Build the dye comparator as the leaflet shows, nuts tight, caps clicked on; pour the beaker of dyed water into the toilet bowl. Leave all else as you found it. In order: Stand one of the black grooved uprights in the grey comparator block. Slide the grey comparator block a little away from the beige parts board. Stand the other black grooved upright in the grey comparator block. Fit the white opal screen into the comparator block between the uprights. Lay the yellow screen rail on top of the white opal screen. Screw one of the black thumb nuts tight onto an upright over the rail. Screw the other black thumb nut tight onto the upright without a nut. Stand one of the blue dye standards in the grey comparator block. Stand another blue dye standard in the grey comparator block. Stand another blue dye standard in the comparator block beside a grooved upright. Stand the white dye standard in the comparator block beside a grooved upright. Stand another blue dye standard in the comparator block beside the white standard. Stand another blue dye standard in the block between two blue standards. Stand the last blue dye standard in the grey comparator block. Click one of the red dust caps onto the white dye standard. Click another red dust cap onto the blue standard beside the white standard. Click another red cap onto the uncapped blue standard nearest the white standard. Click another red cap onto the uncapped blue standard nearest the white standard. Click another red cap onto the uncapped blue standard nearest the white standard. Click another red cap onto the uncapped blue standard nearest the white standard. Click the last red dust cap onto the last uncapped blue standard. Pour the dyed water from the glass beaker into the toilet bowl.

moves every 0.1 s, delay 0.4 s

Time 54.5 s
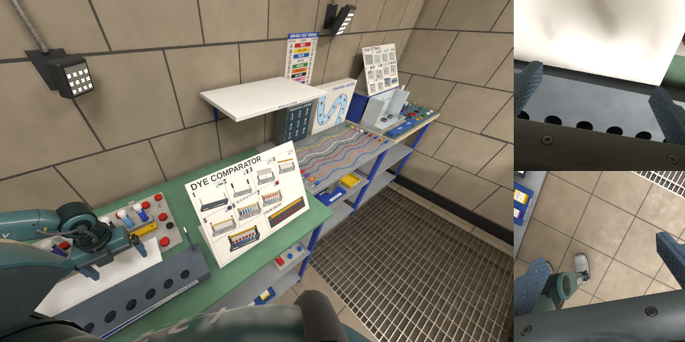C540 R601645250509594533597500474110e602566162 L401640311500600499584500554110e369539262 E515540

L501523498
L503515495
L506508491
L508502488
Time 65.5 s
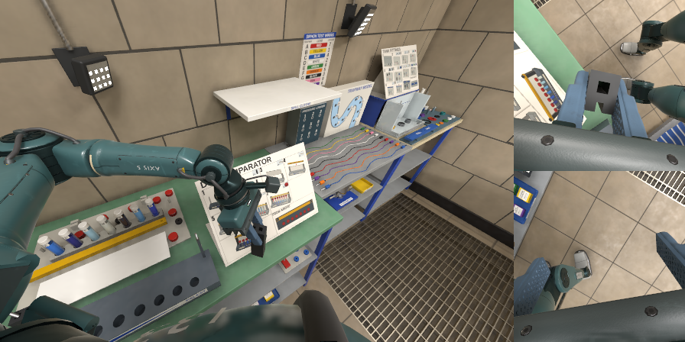C540 R601645250509594533597500474110e600566160 L502603312539591488471500404024e407548317 E515540

B510486581
B510486583
B510486583
B509486582
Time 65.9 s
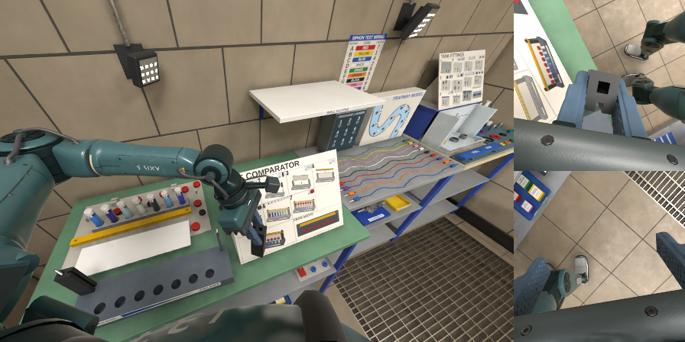C540 R601645250509594533597500474110e602566162 L502603312539591488471500404024e406548315 E515540

B509486579
B509487575
B508488569
B507489562
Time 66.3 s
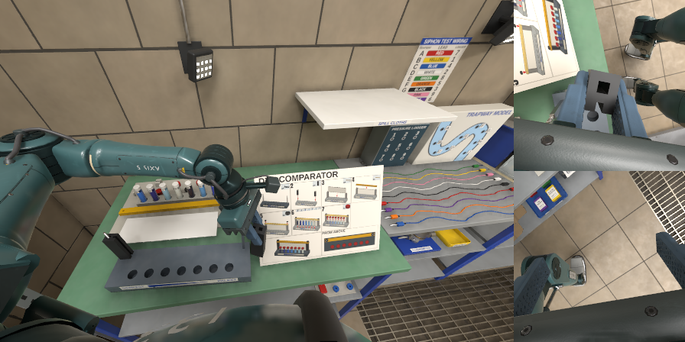C540 R601645250509594533597500474110e599566158 L502603312539591488471500404024e408548318 E515540

B506490553
B505492544
B503494533
B502496523
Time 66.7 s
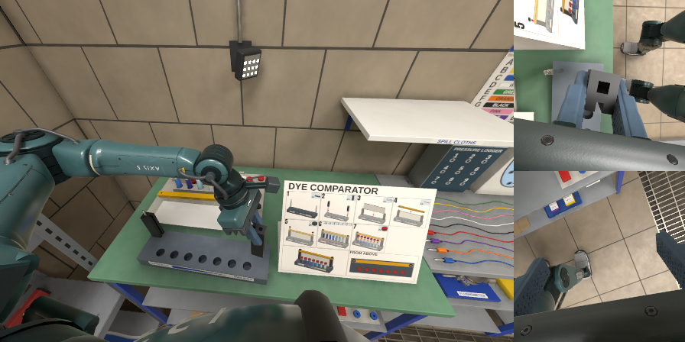C540 R601645250509594533597500474110e600566159 L502603312539591488471500404024e407548317 E515540

B501498511
hold
hold
hold
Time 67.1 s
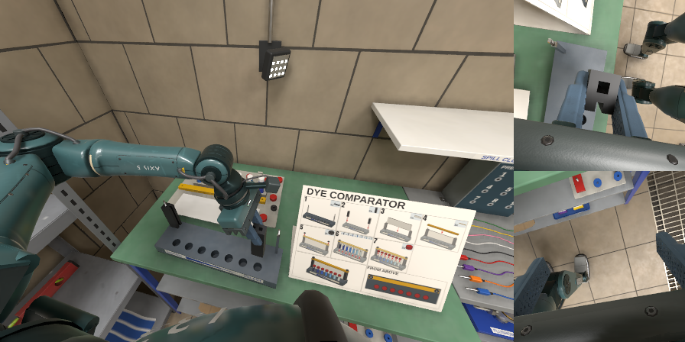C540 R601645250509594533597500474110e601566161 L502603312539591488471500404024e406548316 E515540

hold
L499490500
L499480500500499500500
L498475500
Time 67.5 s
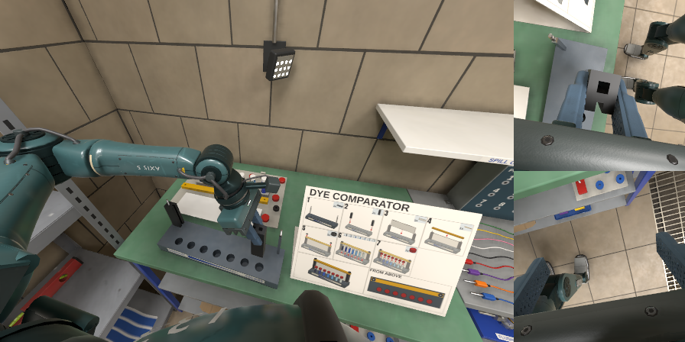C540 R601645250509594533597500474110e602566162 L502603312539591488471500404024e406548315 E515540

L498477500
L499486500
L500495500
hold
